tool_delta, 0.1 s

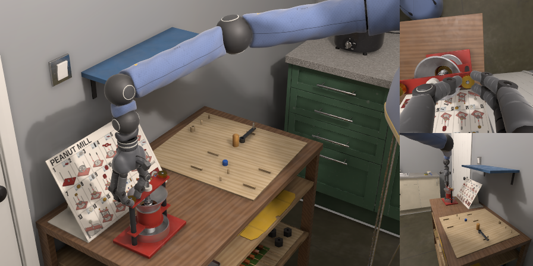R -220 1124 1534, 0 100 0, -69 0 -72, 17, tips 0 -20 177, 15 18 178, -15 21 178. Base. Camera 2129, -1 51 86, 100 1 0

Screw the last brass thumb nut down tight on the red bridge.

R500501501500500547485t500513495i500492498m500488496 B500500500
